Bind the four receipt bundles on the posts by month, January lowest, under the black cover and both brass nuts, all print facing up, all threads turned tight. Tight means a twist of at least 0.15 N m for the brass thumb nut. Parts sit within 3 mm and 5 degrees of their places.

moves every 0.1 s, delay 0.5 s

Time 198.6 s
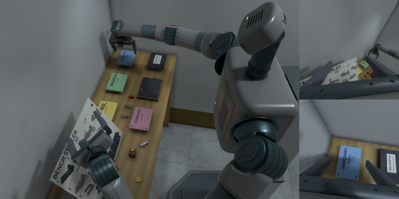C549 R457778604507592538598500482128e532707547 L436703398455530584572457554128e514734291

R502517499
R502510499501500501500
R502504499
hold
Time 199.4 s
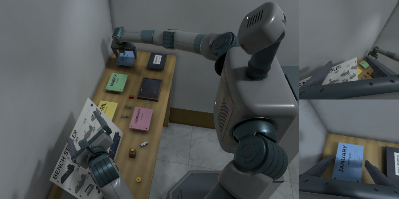C549 R458791605507592538598500482122e530710544 L436703397455530584572457554128e514734291

hold
hold
R501485499
R501471498
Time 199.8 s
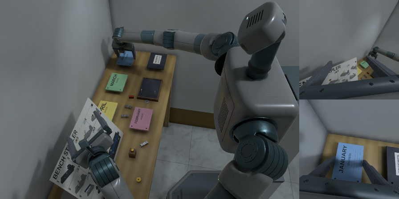C549 R459791605507592539598500482105e530711544 L436703397455530584572457554128e514734291

R504453495
R509445488e520486518
R518454473
R527470457
R535487446
R538496441
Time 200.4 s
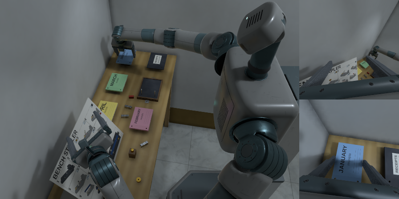C549 R458786605507592539598500482105e531709545 L436703398455530584572457554128e514734291

R539499440
R539500439e531499508
R538500440
R538501440
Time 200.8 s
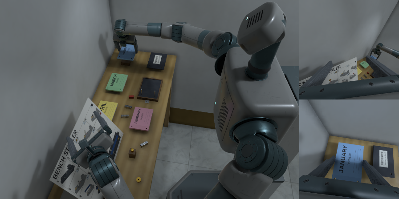C549 R464772595507592539598501482105e542706552 L436703398455529584572457554128e514734291

R539501440
R539501440
R538500440
R536501443e506500501
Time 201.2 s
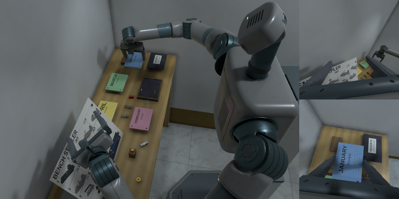C549 R477772576507592539598501482105e556704558 L436703397455529584572457554128e514734291

R530504452e502501500
R524506465e501504499
R514505479
R507503490
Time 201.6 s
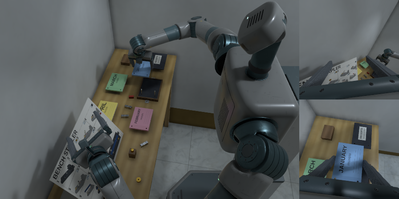C549 R489772556507592539598501482105e564703560 L436703398455529584572457554128e514734291

hold
hold
hold
hold
